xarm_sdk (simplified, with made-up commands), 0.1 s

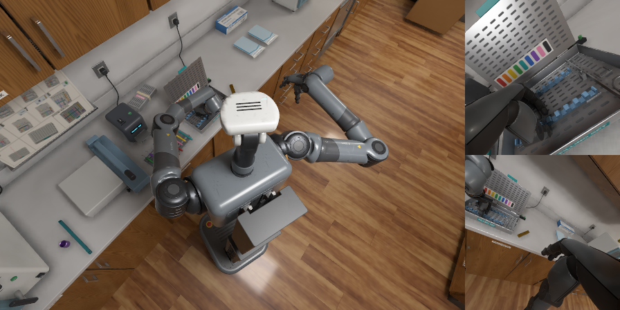R 345 -495 248, 0 0 -100, 100 0 0, 96, tips 17 -13 122, 29 106 123, 6 107 125, -18 107 121. L 578 -129 22, -5 -4 -100, -92 -38 6, 20, tips 17 -28 124, 25 -64 124, 6 -65 124, -13 -41 67. Base. Camera -150 187 1121, 36 -26 -90, -52 -85 4
right.set_servo_cartesian([345.3, -495.3, 247.6, -180.0, 0.0, 90.0])
right.set_gripper_position(850)
right.move_thumb(16.8, -12.7, 121.9)
right.move_index(29.1, 106.0, 123.5)
right.move_middle(5.6, 107.0, 124.6)
right.move_ring(-18.0, 106.8, 121.1)
left.set_servo_cartesian([577.8, -129.0, 22.3, 176.5, -1.2, -67.3])
left.set_gripper_position(175)
left.move_thumb(17.0, -28.3, 123.6)
left.move_index(25.1, -64.4, 124.2)
left.move_middle(5.6, -64.7, 124.4)
left.move_ring(-13.1, -40.5, 66.9)
base.move(0.0, 0.0, 0.0)

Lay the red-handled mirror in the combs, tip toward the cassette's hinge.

right.set_servo_cartesian([345.3, -495.3, 247.5, -180.0, 0.0, 90.0])
left.set_servo_cartesian([577.9, -129.1, 30.1, 176.5, -1.2, -67.4])
left.set_gripper_position(169)
left.move_thumb(16.6, -29.3, 124.3)
left.move_index(25.2, -64.9, 124.4)
left.move_middle(5.6, -65.0, 124.3)
left.move_ring(-13.4, -40.5, 67.0)
